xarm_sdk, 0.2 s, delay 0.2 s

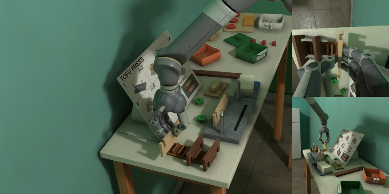R 619 244 98, 5 0 -100, 100 3 5, 4, tips 0 -16 175, 30 12 178, 0 12 178, -30 12 178. Base. Camera -20 1197 1015, 51 -66 -55, -83 -54 -12
arm.set_servo_cartesian([619.3, 243.8, 98.1, 176.9, 0.0, 91.8])
arm.set_gripper_position(25)
arm.move_thumb(0.0, -16.1, 175.1)
arm.move_index(30.3, 11.6, 177.8)
arm.move_middle(0.0, 11.6, 177.8)
arm.move_ring(-30.3, 11.6, 177.7)
base.move(0.0, 0.0, 0.0)

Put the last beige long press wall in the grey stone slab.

arm.set_servo_cartesian([552.2, 237.0, 141.9, 177.2, -0.3, 92.5])
arm.set_gripper_position(0)
arm.move_thumb(0.0, 9.0, 162.3)
arm.move_index(30.3, -0.9, 172.5)
arm.move_middle(0.0, -1.2, 172.3)
arm.move_ring(-30.3, -1.1, 172.2)
base.move(0.1, 0.0, 0.0)
